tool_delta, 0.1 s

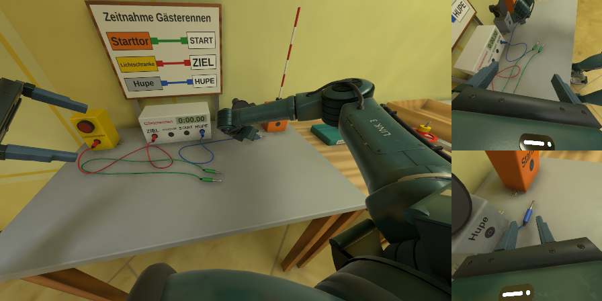R 115 356 557, 54 62 57, 72 1 -70, 38. L -295 152 255, 65 61 46, 27 38 -89, 110. Base. Camera 397, 0 62 78, 100 0 0

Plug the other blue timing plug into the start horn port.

R501500501500500500500 L500500500 B500500500
